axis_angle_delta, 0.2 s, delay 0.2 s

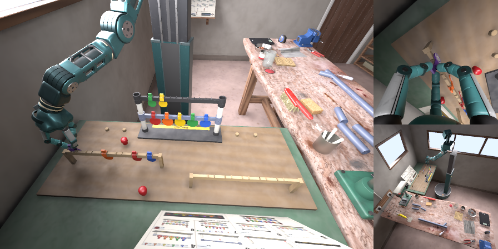R 616 -169 132, 6 1 -100, -66 75 -3, 12, tips 0 -16 152, 10 6 150, -13 7 152. Base. Camera 890 327 612, -69 -16 -71, -23 97 1

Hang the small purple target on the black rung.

position: -0.1 0.1 5.4; rotation: 0.95 -0.22 0.23 0.1; gripper: 0.1; thumb: 0.0 0.5 -0.2; index: -0.1 -0.1 0.0; middle: 0.5 -0.3 -0.2
base: 0.0 0.0 0.0
